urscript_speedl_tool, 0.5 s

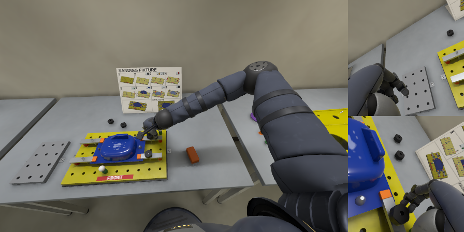R -113 511 356, 0 100 0, -69 0 73, 41, tips 15 20 124, 24 77 126, 6 74 125, -10 41 63, -22 39 57. L -528 299 110, 0 100 0, 32 -1 -95, 20, tips 15 -23 124, 15 -71 125, 6 -43 74, -10 -40 66, -21 -39 60. Base. Head -14 46. Camera 601, 0 72 69, 100 0 0

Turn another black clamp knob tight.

speedl(in_tool([-0.023, -0.048, 0.000, 0.00, 0.00, 0.00]), a=5) # right
rq_move(154) # right
set_thumb([0.000, 0.000, 0.000]) # right
set_index([-0.002, -0.007, -0.001]) # right
set_middle([0.000, 0.000, 0.000]) # right
set_ring([0.000, 0.000, 0.005]) # right
set_little([0.000, 0.000, 0.002]) # right
speedl(in_tool([0.000, 0.000, 0.000, 0.00, 0.00, 0.00]), a=5) # left
rq_move(203) # left
set_thumb([0.000, 0.000, 0.000]) # left
set_index([0.000, 0.000, 0.000]) # left
set_middle([0.000, 0.000, 0.000]) # left
set_ring([0.000, 0.000, 0.000]) # left
set_little([0.000, 0.000, 0.000]) # left
set_base([0.000, 0.000, 0.000])
set_head([0.00, 0.00])
